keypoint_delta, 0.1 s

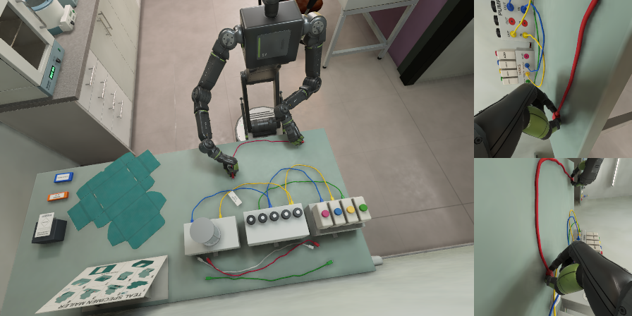R -109 1162 437, 12 71 -69, 99 -1 17, 1, tips 15 35 124, 16 58 126, 6 44 72, -10 41 64, -21 39 58. L 287 1163 633, 71 71 -6, 9 0 100, 3, tips 15 -34 123, 16 -59 124, 7 -44 65, -10 -41 58, -22 -41 52. Base. Camera 1175, -7 91 42, 100 7 0

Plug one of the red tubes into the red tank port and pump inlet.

R500500500504500501495500500t502518494i503481493m500500497r500500497l501500499 L500499500500500495501500504t500496499i500503500m500500500r500500500l500500500 B500500500
